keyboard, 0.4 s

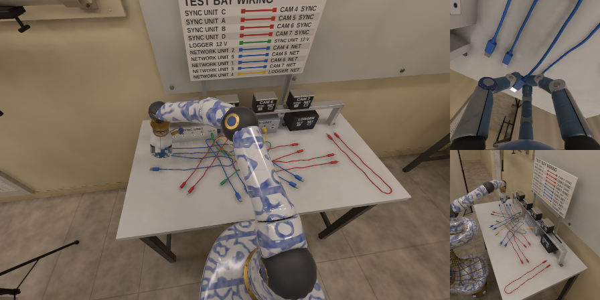R -286 657 527, -22 98 2, 12 5 -99, 8, tips 0 -16 147, 7 6 144, -6 8 144. Base. Head -8 50. Camera 1523, 0 77 64, 100 0 0

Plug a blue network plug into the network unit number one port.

> d90 r12 w13 e18 thumb 0 5 -4 index -5 -4 -6 middle 6 -3 -6
